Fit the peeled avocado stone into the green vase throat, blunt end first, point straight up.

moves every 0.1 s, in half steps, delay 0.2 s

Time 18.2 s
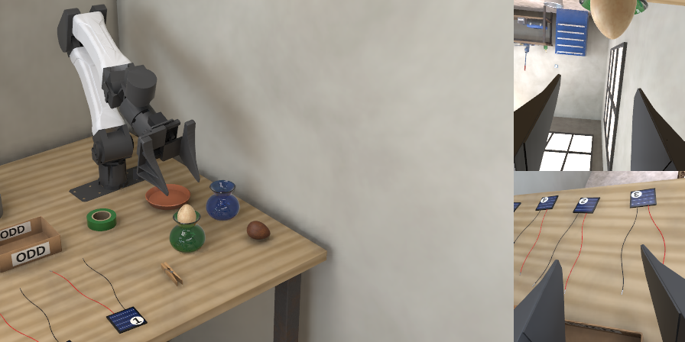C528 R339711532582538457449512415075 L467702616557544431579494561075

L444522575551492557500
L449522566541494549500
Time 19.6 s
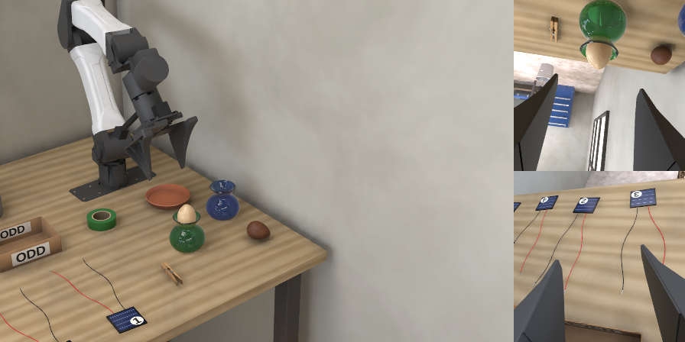C528 R339711532582538457449512415075 L459704628541577451577500564075

hold
hold
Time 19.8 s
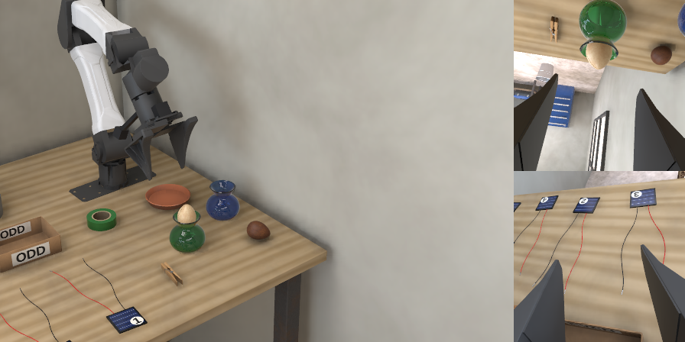C528 R339711532582538457449512415075 L459704628541577451577500564075

hold
hold
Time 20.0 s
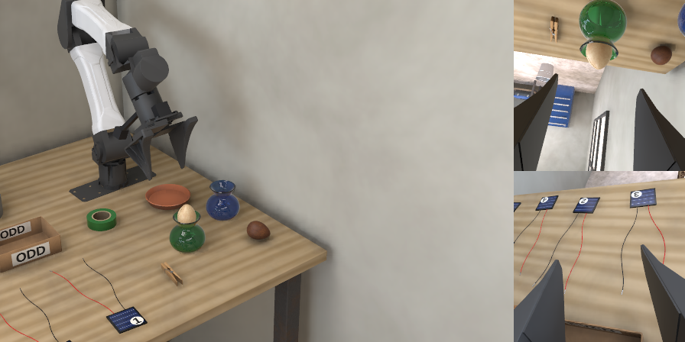C528 R339711532582538457449512415075 L459704628541577451577500564075

done
